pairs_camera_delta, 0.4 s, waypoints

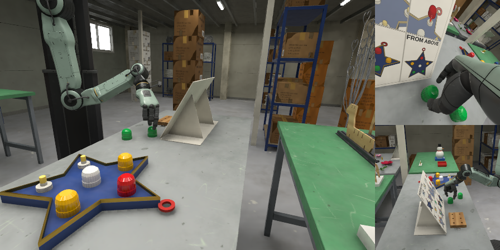R -166 -4 959, -3 96 28, 44 26 -86, 31, tips 20 21 148, 20 91 150, 8 52 88, -13 48 78. Base. Camera 330, 3 -96 -28

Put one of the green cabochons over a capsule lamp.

position x=-1 y=+23 z=+7 rotation rx=+0.0 ry=+0.0 rz=-0.2 grip=-4 thumb thumb_x=+0 thumb_y=+3 thumb_z=+0 index index_x=+0 index_y=-4 index_z=+0 middle middle_x=+0 middle_y=+0 middle_z=+2 ring ring_x=+0 ring_y=+0 ring_z=+2 | base forward=+0 left=+0 turn_left=+0.0
